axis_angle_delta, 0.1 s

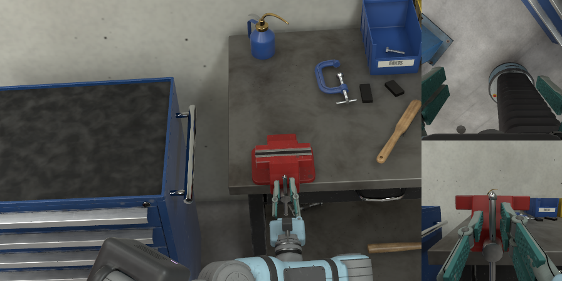R 254 -605 988, 68 -68 26, -71 -71 1, 25. L 552 212 1000, 0 0 -100, 0 -100 0, 120. Camera -507 213 2371, 54 -43 -73, -69 -72 -9

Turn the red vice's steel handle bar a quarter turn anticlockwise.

right position: -0.6 0.7 -0.2; rotation: 0.23 -0.97 0.01 0.5; gripper: 6.0
left position: 0.0 0.0 0.0
